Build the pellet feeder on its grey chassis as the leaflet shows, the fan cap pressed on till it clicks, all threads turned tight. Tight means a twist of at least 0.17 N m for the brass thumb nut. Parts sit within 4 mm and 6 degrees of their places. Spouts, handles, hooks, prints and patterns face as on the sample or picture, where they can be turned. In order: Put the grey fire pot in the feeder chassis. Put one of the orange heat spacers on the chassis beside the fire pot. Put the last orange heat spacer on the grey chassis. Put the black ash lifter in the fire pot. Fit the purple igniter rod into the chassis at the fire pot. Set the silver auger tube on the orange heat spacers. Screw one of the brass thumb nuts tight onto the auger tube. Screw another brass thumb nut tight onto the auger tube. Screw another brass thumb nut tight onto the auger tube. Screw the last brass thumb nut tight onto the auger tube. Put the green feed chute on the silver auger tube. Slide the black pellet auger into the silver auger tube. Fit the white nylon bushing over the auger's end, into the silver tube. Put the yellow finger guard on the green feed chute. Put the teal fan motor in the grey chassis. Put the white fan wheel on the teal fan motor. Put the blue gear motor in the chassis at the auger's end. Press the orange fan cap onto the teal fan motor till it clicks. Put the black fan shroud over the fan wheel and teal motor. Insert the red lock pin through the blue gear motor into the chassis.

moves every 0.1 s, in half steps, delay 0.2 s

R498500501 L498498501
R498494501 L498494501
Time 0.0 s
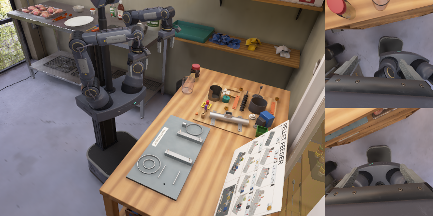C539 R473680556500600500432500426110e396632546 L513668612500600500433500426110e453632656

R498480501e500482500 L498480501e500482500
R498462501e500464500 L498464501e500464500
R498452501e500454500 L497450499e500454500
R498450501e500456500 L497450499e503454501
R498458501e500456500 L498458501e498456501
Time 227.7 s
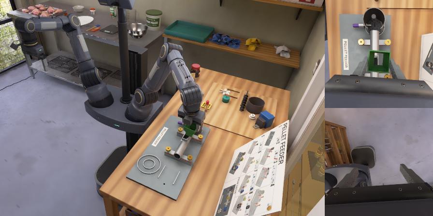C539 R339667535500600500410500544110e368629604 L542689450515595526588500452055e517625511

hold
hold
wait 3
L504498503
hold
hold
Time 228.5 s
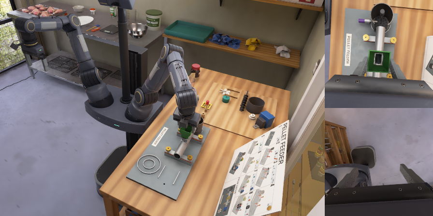C539 R339667535500600500410500544110e368629604 L538691449514595528590499457055e517626509

hold
L498506501498500501500
L496514500
L498520501
L499520503
L501518502
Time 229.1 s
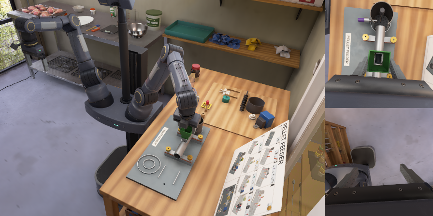C539 R339667535500600500410500544110e368629604 L538692449514595527590499457055e517626509

L499516503
hold
L501502502
hold
hold
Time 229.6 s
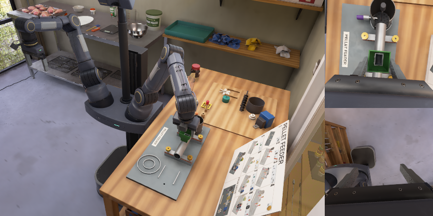C539 R339667535500600500410500544110e368629604 L538697449514595527590499457055e518626508

L501500502500500500513
hold
hold
hold
hold
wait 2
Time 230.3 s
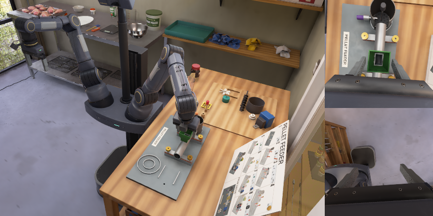C539 R339667535500600500410500544110e368629604 L538697449514595528590500457068e518627508

hold
L498480497
L495460491500500500467
L494452490e506504499
L495458496
L500474500
hold
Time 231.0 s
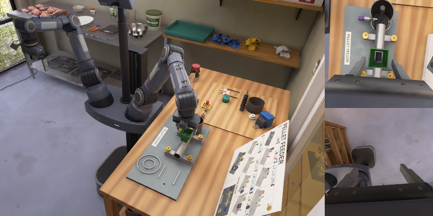C539 R339667535500600500410500544110e368629604 L538691447514595527590500457068e518627508

L499498503
hold
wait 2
B500500503
B499500510
B498500522
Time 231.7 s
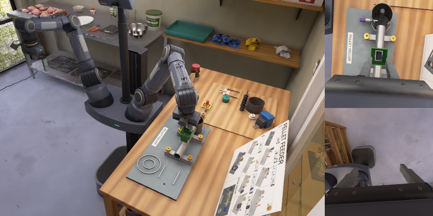C539 R339667535500600500410500544110e368629604 L537688447514595528590500457035e519627508

B497500534
B496500546
B496500555
B495500563
B494500571
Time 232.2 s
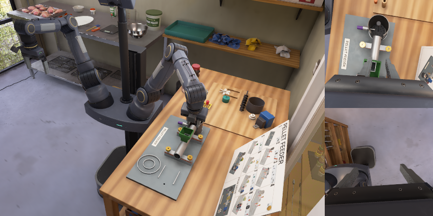C539 R342667526500600500406500535110e366629598 L548688456511595529594500465035e524627515

L501498502 B493500578
B494500580
B493499584
B493499584
B493500580
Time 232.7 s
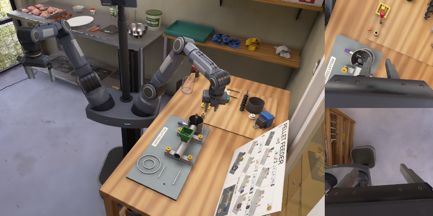C539 R357667503500600500401500511110e361629579 L573688488503595531599500490035e535627539

B494500576
B494500572
B495500563
B496500554
B497500546
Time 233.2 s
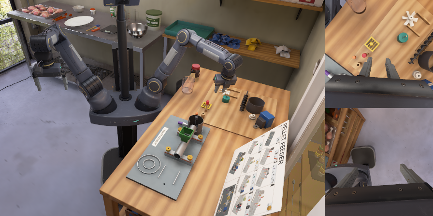C539 R379667483500600500402500482110e362629557 L591688529495595530598500518035e540627568

B497500535
B498500522
B499500511
hold
hold
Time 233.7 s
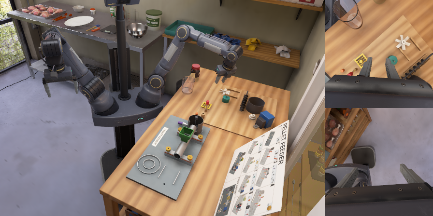C539 R392667476500600500405500468110e364629546 L595688552490595529595500532035e539627583

hold
hold
L524506502494510501500
L551514501489524504500
L582524502482536505500
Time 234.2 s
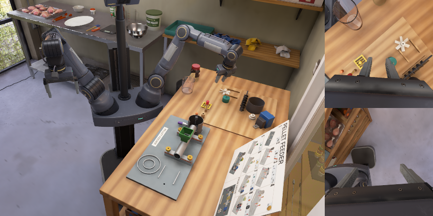C539 R392667475500600500405500467110e364629545 L595688553490595529594500533035e539627583

L599528501479546503500
L608530501478550501500
L608530501478550501500
L608532501478550501500e577566498
L607536502478550498500e577574498
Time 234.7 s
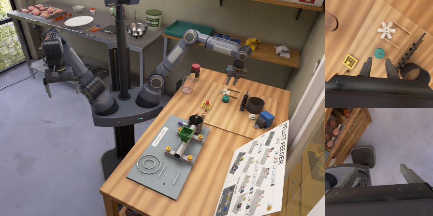C539 R393667475500600500405500467110e364629545 L616693553495598517600505501035e551634582

L595552502481544495500
L574566502485534494500
L542564502493520495500
L518554499496510497500
L500528500
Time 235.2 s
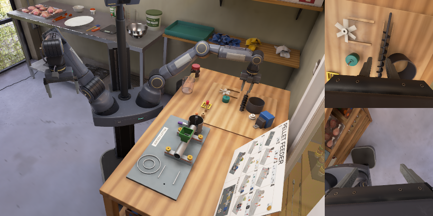C539 R393667475500600500405500467110e364629545 L641705553499600501592501462035e569652581

L498510501
hold
hold
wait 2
L497496502
hold
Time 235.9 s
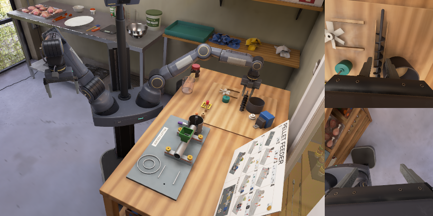C539 R393667475500600500405500467110e364629545 L644713553500600500591500458035e571654582

L496496500
hold
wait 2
L497510504
L497520504
L497526504
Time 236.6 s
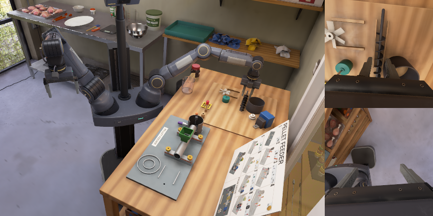C539 R393667475500600500405500467110e364629545 L643713553500600500591500458035e571654582

L498526501
L498526501
L498524501
L498514501
L498504501
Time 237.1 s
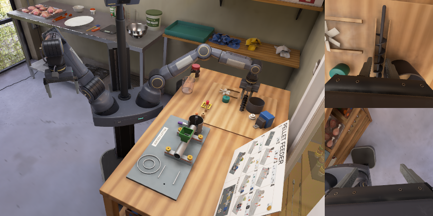C539 R393667475500600500405500467110e364629545 L643720553500600500591500458035e571655582

hold
hold
L497498502500500500466
hold
hold
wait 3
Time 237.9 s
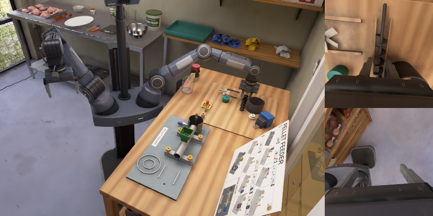C539 R393667475500600500405500467110e364629545 L643722553500600500591500458033e571655583

hold
hold
L498478501
L498458501
L498438501
L496428500500504500500e494494494
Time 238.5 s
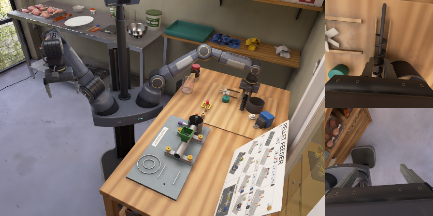C539 R393667475500600500405500467110e364629545 L644719553500600500591500458027e571655582

L484416493500518500500
L470414483500534500500
L455428473500552500500
L447450468500560500500
L445460467500566500500
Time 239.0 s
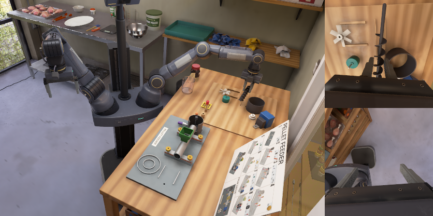C539 R393667475500600500405500467110e364629545 L640700551500600500583500444027e569651580

L445462467500568500500
L445464467500568500500
L447466468500562500500e477478508
L458472473498550501500
L471482484498534501500
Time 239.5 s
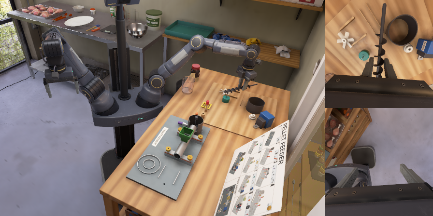C539 R393667475500600500405500467110e364629545 L626691542501600501537500407027e560642581

L484490493500518500500
L492494498500506500500
hold
hold
hold
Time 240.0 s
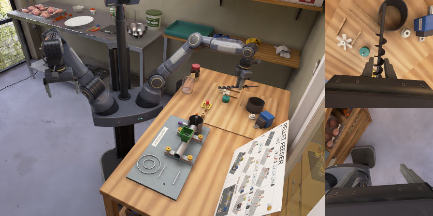C539 R393667475500600500405500467110e364629545 L621688538501600500516500401027e557639583

hold
L499500503
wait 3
B501499500
B507494494
B517485484
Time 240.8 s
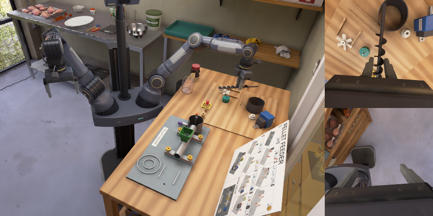C539 R393667475500600500405500467110e364629545 L622688539500600500517500401027e557639583

B529475472
B539466463
B544461458
B544461458
B540465462
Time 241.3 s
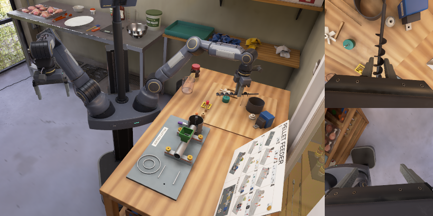C539 R381667467500600500403500474110e357629539 L613688515500600500510499400027e552639562

B533471468
B521482479
B510492490
B509494492
B520489483
